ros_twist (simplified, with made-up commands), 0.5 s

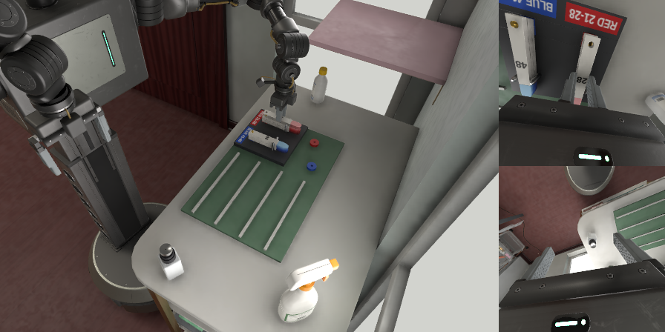R 339 -160 405, 0 0 -100, 0 100 0, 110. L 406 508 78, 0 1 -100, -16 99 1, 20. Base. Camera 908 -328 952, -39 51 -77, 78 63 2

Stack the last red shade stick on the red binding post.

right_twist: {linear: {x: 0.000, y: 0.000, z: 0.000}, angular: {x: 0.00, y: 0.00, z: 0.00}}
right_gripper: {position: 0.110}
left_twist: {linear: {x: -0.001, y: 0.000, z: -0.025}, angular: {x: -0.01, y: -0.01, z: 0.02}}
left_gripper: {position: 0.016}
cmd_vel: {linear: {x: 0.000, y: 0.000}, angular: {z: 0.000}}
